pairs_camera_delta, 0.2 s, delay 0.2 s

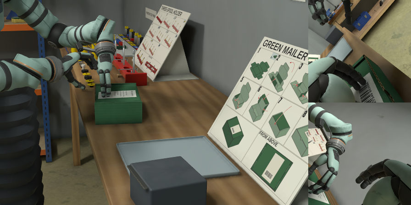R -180 -71 1246, 51 49 70, 39 -86 32, 50, tips 13 8 105, 18 71 105, 4 70 106. L -151 -33 1396, 1 97 26, -21 -25 95, 29, tips 10 -19 103, 18 -60 106, 4 -61 105. Base. Camera 446, 0 -96 -29

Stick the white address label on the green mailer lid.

R: position x=+13 y=+4 z=-31 rotation rx=-1.3 ry=+1.4 rz=+8.0 grip=+1 thumb thumb_x=+0 thumb_y=+0 thumb_z=+0 index index_x=+0 index_y=+0 index_z=+0 middle middle_x=+0 middle_y=+0 middle_z=+0 | L: position x=-6 y=-2 z=-1 rotation rx=-0.4 ry=-0.2 rz=+0.2 grip=+2 thumb thumb_x=+9 thumb_y=+2 thumb_z=+1 index index_x=+0 index_y=+0 index_z=+0 middle middle_x=+0 middle_y=+0 middle_z=+0 | base forward=+0 left=+0 turn_left=+0.0
